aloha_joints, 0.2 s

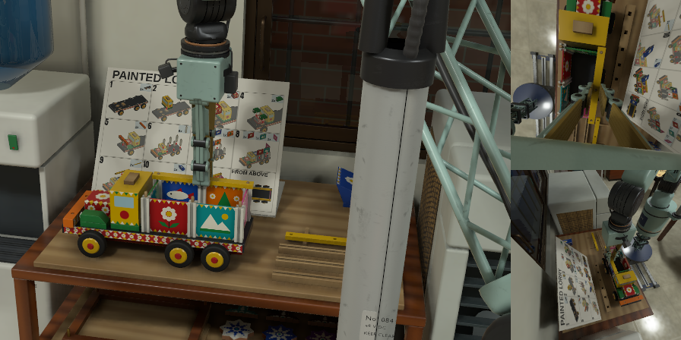R joints -37 41 87 0 51 127, 714 520 166, 0 0 -100, 100 0 0, 17. Torso joints 154. Camera -606 243 756, 91 12 -40, 15 -99 4
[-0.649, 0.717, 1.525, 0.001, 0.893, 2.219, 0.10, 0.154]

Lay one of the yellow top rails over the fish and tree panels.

[-0.649, 0.717, 1.525, 0.001, 0.893, 2.219, 0.16, 0.153]
